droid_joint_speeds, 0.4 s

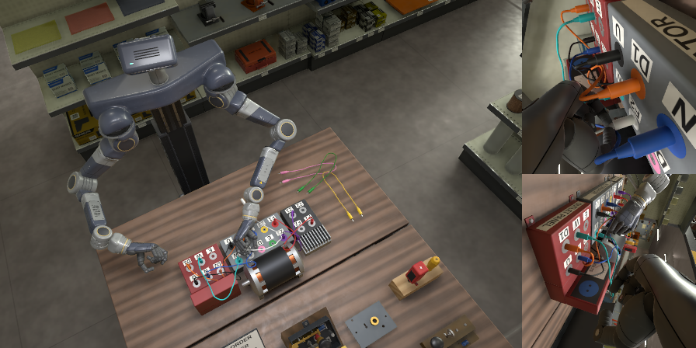R joints 90 51 -85 93 107 -55 -134, 519 -303 173, 85 8 -51, -9 100 0, 14, tips 17 26 106, 17 68 108, 7 44 74, -10 40 66, -21 39 59. L joints 39 57 -104 81 3 -12 -13, 607 33 86, 87 1 -50, -1 100 0, 0, tips 17 -38 106, 19 -54 109, 6 -45 63, -10 -42 56, -22 -41 51. Torso joints 670. Base. Camera 1181 -140 1587, -50 22 -84, 48 88 -5

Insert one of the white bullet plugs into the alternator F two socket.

[0.11, 0.04, 0.02, 0.16, -0.01, -0.06, 0.12, 0.84, 0.000, 0.000, 0.000, 0.000, 0.000, 0.000, 0.000, 0.000, 0.000, 0.000, 0.000, 0.000, 0.000, 0.000, 0.000, 0.00, 0.06, -0.01, 0.08, 0.04, -0.06, 0.02, 0.89, -0.008, 0.072, 0.033, -0.015, -0.081, 0.034, 0.000, 0.004, 0.022, 0.001, 0.004, 0.019, 0.001, 0.004, 0.019, 0.002, 0.000, 0.000, 0.000]
